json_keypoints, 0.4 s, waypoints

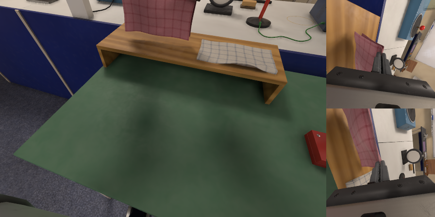R 658 36 266, 73 18 -66, 68 -8 73, 2. L 684 235 267, 73 -4 -69, 68 -10 73, 2. Base. Head 11 51. Camera 115 14 390, 62 12 -77, 18 -98 0
{"right": {"points": [570.1, 14.9, 345.2, 650.2, 37.2, 258.0, 665.2, 35.4, 274.1]}, "left": {"points": [597.0, 239.7, 349.8, 691.5, 233.7, 275.4, 676.5, 235.9, 259.4]}, "base": [0.0, 0.0, 0.000], "head": [0.184, 0.883]}

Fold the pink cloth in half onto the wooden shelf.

{"right": {"points": [635.6, -12.5, 317.4, 725.1, 16.4, 242.2, 736.9, 14.6, 258.2]}, "left": {"points": [661.6, 219.5, 322.2, 763.5, 213.9, 258.3, 751.7, 215.9, 242.3]}}
